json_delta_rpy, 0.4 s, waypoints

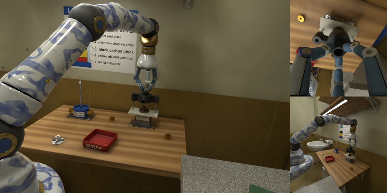R 523 -336 177, -2 0 -100, -45 -89 1, 20, tips 0 -18 146, 15 9 146, -16 9 146. Base. Camera -298 -274 414, 95 -7 -32, -5 -100 7

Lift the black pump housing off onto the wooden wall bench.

{"arm": {"position": {"x": -60.6, "y": 13.0, "z": -16.2}, "rotation": {"roll": 0.3, "pitch": -0.4, "yaw": 0.9}, "grip": 0.04, "thumb": {"thumb_x": 0.0, "thumb_y": 18.3, "thumb_z": -9.4}, "index": {"index_x": -23.3, "index_y": -13.4, "index_z": -14.4}, "middle": {"middle_x": 22.3, "middle_y": -12.9, "middle_z": -14.3}}, "base": {"forward": 0.7, "left": 0.2, "turn_left": 0.0}}
